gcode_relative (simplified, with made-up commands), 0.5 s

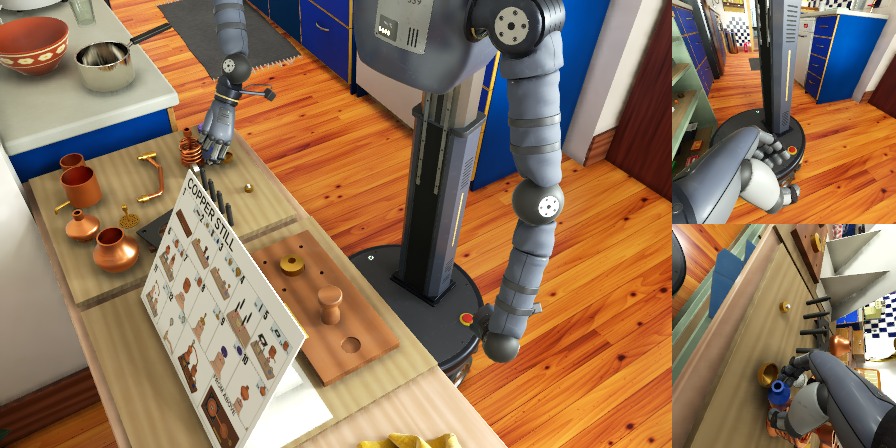R 335 -405 842, 26 -46 -85, 65 73 -19, 38, tips 15 20 124, 24 73 126, 7 73 126, -10 40 66, -21 39 60. L 113 367 584, -58 21 -79, 33 94 1, 37, tips 15 -21 124, 21 -72 126, 4 -73 125, -13 -73 121, -28 -75 109. Base. Camera 1017 637 1758, -53 -48 -70, -67 74 0

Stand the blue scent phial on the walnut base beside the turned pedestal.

T1 G91 G1 X0.0 Y0.0 Z0.0 A0.0 B0.0 C0.0 S16.8
T1 M100 (thumb) 0.1 2.0 -0.3
T1 M100 (index) 0.0 -4.3 0.0
T1 M100 (middle) 0.0 -4.0 0.1
T2 G91 G1 X0.0 Y0.0 Z0.0 A0.0 B0.0 C0.0 S37.4
